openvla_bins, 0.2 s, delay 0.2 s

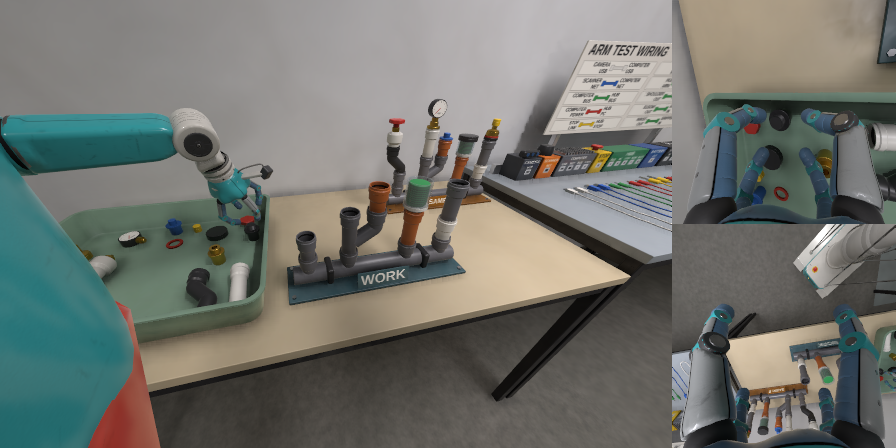R 352 -136 83, 0 84 55, -73 -37 57, 126, tips 0 -73 123, 72 0 123, 0 72 123, -72 0 123. L -221 -33 560, 10 56 82, 81 43 -39, 54, tips 0 34 123, 34 0 123, 0 -34 123, -34 0 123. Base. Head 43 33. Camera 397, 0 -84 -55

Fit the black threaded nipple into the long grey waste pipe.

128 128 128 128 128 128 255 128 128 128 128 128 128 128 128 128 128 128 128 126 128 141 101 121 131 110 128 128 128 128 128 128 128 128 128 128 128 128 128 128 128 128 128
